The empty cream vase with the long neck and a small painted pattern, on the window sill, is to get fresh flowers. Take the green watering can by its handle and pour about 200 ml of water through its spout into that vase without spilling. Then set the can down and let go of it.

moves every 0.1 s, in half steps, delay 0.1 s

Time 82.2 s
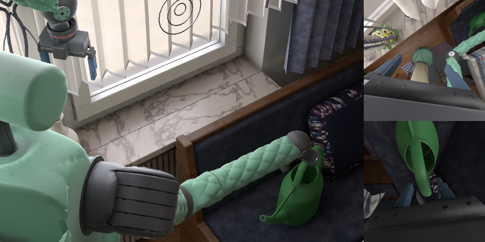C544 R611894591533585542421500561055e494830492 L428734527498600505598503479110e350594472

R510518506500500500500
R506512502
R502506500
hold
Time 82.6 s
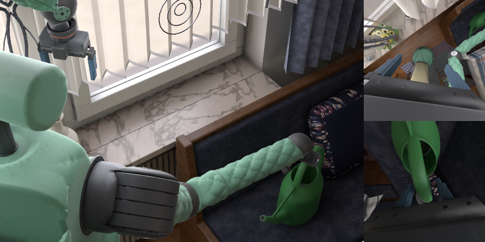C544 R612898593533585542421500561055e496830492 L428734527498600505598503479110e349594472

R500502498500500500460
R500502496500500500460
R502502496500500500460
R502502498500500500460
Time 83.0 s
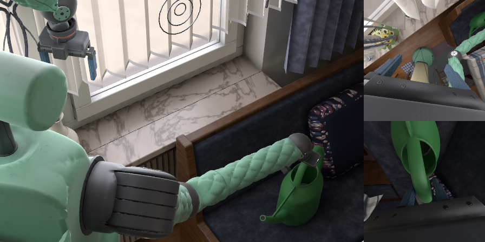C544 R612898593533585542421500561026e497830492 L428734527498600505598503479110e350594472

R500502498500500500490
R500502498500500500490
R500502498500500500490
hold
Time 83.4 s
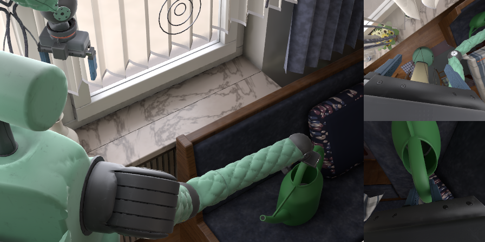C544 R613898593533585542421500561026e497830492 L428734527498600505598503479110e349594472

hold
hold
hold
hold
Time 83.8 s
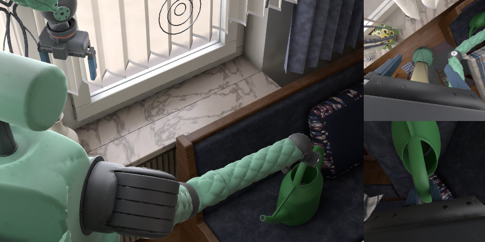C544 R612898593533585542421500561026e496830492 L428734527498600505598503479110e349594472

R500490498
R500478498
R500460496500496502500
R502452494502490500500
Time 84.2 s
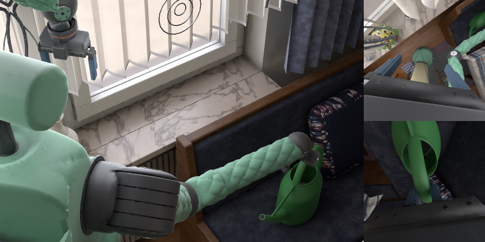C544 R612894593531585542420499560026e495829493 L428734527498600505598503479110e349594472

R498456488502482498500
R493466484500476496500
R491478484500470498500
R491484484500466498500
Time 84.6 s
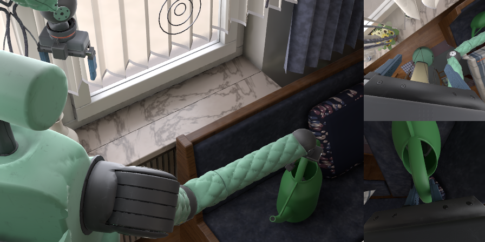C544 R610888591525585546412500548026e495831491 L428734527498600505598503479110e349594472

R489488482500464500500
R487488482498464500500
R489488482500464498500e531506485
R489490480500462498500e533508483
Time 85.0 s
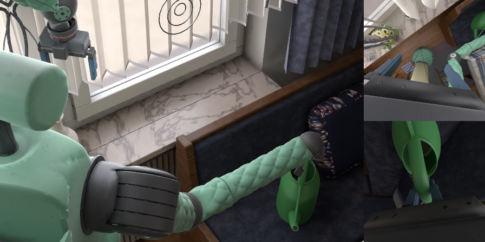C544 R608886588511585552402500522026e498834486 L428734527498600505598503479110e349594472

R487494480500464500500e534504487
R489492482500464500500e534498493
R487494480500464498500
R487492480498464498500
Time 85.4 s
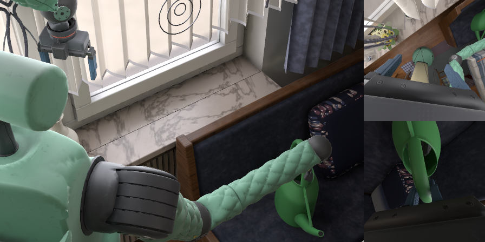C544 R604885584494584553401500489026e505837479 L428734527498600505598503479110e349594472

R487492482500464498500
R487494482500462500500
R485496483500462500500
R485494485498464498500
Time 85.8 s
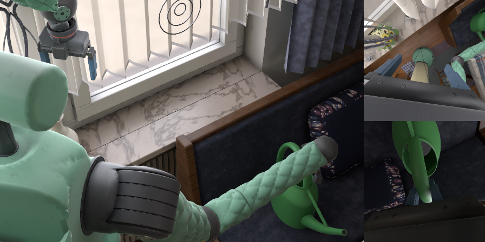C544 R601885582481584550406500465026e510838477 L428734527498600505598503479110e349594472

R485494485500464498500
R485494485500464498500
R485496485500466500500
R483496487498464500500
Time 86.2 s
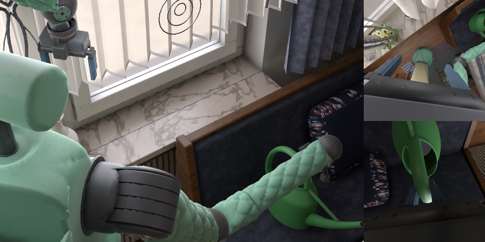C544 R597885579467584542422500438026e518837474 L428734527498600505598503479110e349594472

R483496487500462498500
R484496489500464498500
R483498487500466498500
R482498489500464500500
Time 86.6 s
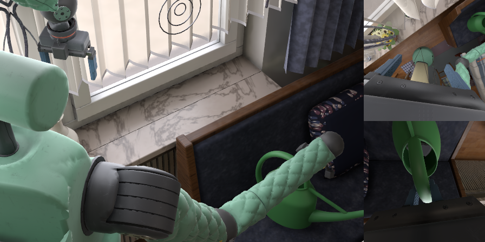C544 R593885577458585532440500420026e522836473 L428734527498600505598503479110e349594472

R484498491500464500500
R484498491500464498500
R482498493500464498500
R482498493500464500500
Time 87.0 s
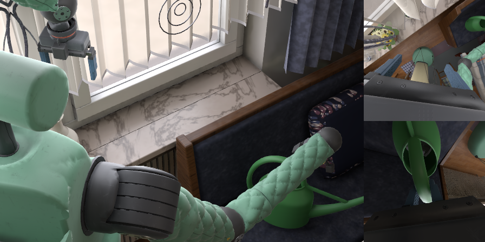C544 R588886575450585517469501405026e528834473 L428734527498600505598503479110e349594472

R482498493500464500500
R482500493500464498500
R484498493500464498500
R484500493500464498500
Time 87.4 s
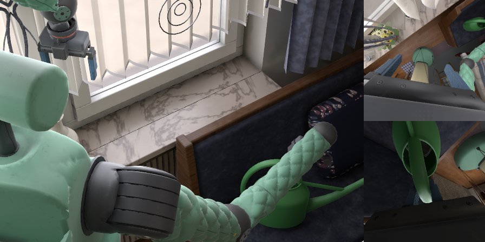C544 R583886574447585501497500400026e532831474 L428734527498600505598503479110e349594472

R484500493502466500500
R484502493500468500500
R486504493500470500500
R490504496500474498500
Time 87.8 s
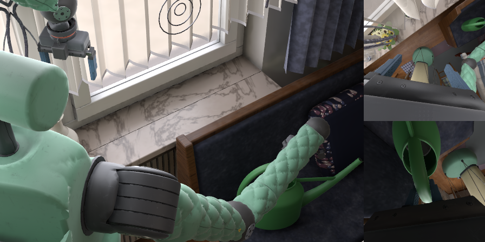C544 R580888573448585489520500402026e534830475 L428734527498600505598503479110e349594472

R492506496502478498500
R494510496500484500500
R498514496500492502500
R500516498
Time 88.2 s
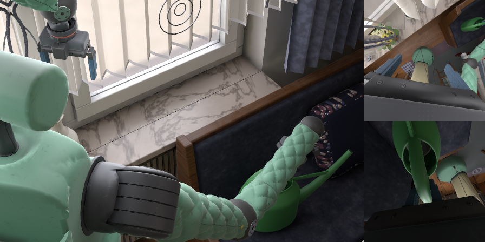C544 R578890573450585482535501406026e535829476 L428734527498600505598503479110e349594472

R502508498500500498500
hold
hold
R500496500
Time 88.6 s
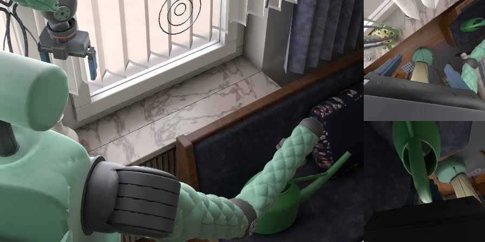C544 R578893573450585482535500406026e536828476 L428734527498600505598503479110e349594472

R502498500
R502504498
R502510498
R500512498
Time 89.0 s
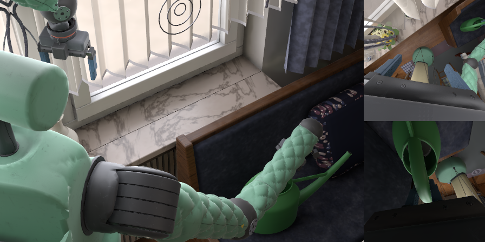C544 R578894573451585482535500406026e536828476 L428734527498600505598503479110e349594472

R502510498
R502510498
R502508498
R500504498
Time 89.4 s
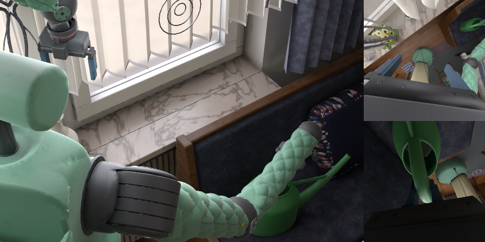C544 R578897573451585482535500406026e536828477 L428734527498600505598503479110e349594472

R502500498
hold
hold
hold
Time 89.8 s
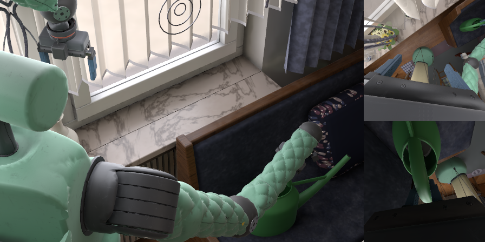C544 R578898573451585482535500406026e536827477 L428734527498600505598503479110e349594472

R502494496
hold
hold
hold
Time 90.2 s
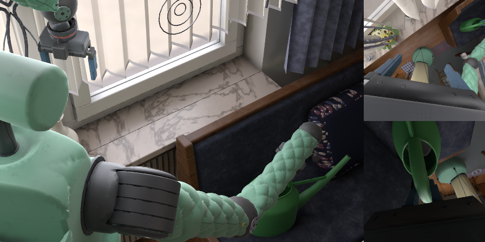C544 R578898573450585482535500406026e536827477 L428734527498600505598503479110e349594472

R500500498500500500540
R500500498500500500540
R500500498500500500540
R500504498500500500523
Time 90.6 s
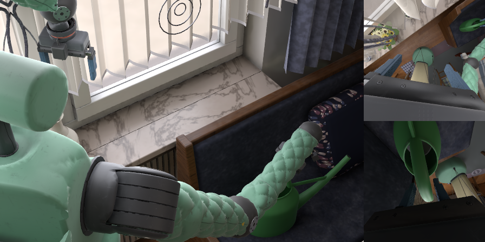C544 R578897573451585482535500406066e536827477 L428734526498600505598503479110e349594472

R500504498
R506494500504500500500
R512482504508502500500
R520470505512504498500
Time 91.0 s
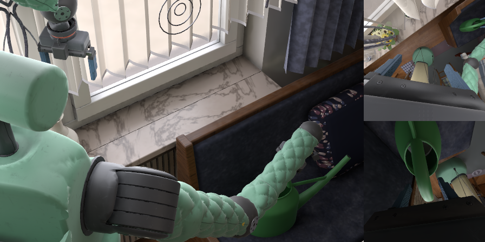C544 R579896573451585483535501406068e536827477 L428734527498600505598503479110e349594472

R524460505518504497500
R520460499526506497500
R510468492532508495500
R501480482534508495500
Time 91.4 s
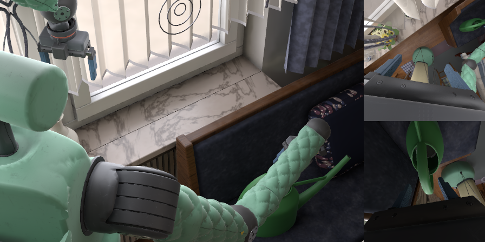C544 R583888574453588498531515406068e536831472 L428734527498600505598503479110e349594472

R497484478536508495500
R497488478536508497500
R495490476536508495500
R493492476536508495500
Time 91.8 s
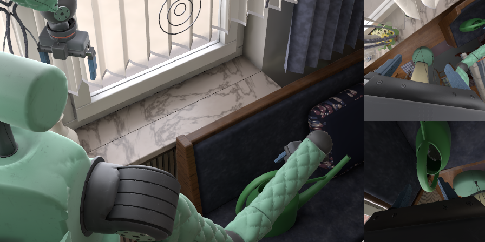C544 R583884569458587527526541413068e525843455 L428734527498600505598503479110e349594472

R493494476536508495500
R491496478536508495500
R491498480536508495500
R491500482536508497500
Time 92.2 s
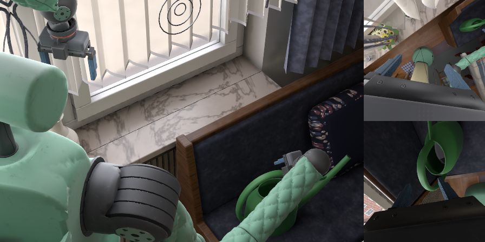C544 R581882565463579549524559423068e516849446 L428734527498600505598503479110e349594473

R489502484536508497500
R489504484536508495500
R489506486534508495500
R488510490534510495500
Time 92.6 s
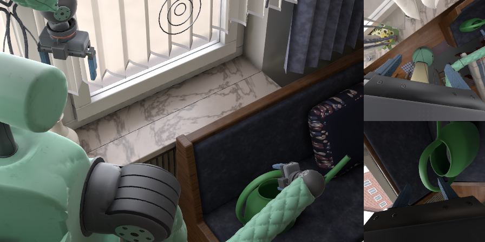C544 R578882562470562573522578442068e501855436 L428734527498600505598503479110e349594473

R488510492536510495500
R488514490536508495500
R488514494536508495500e446502508
R486516495536508495500e444500514
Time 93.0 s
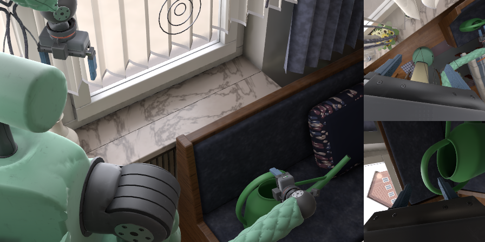C544 R576884560478542588523590463068e489857433 L428734527498600505598503479110e349594473

R484518495536508495500
R486518495536510495500
R486520495536510495500
R488516496534508495500
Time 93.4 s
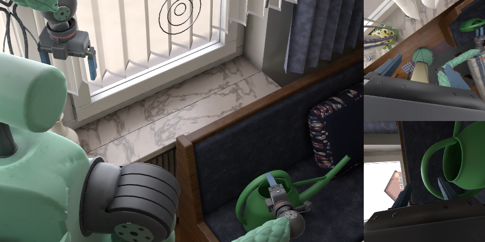C544 R572888560484521597524596484068e481857433 L428734527498600505598503479110e349594473

R488516494532508495500
R490514494528508495500
R490512496524506497500
R492508496518504497500
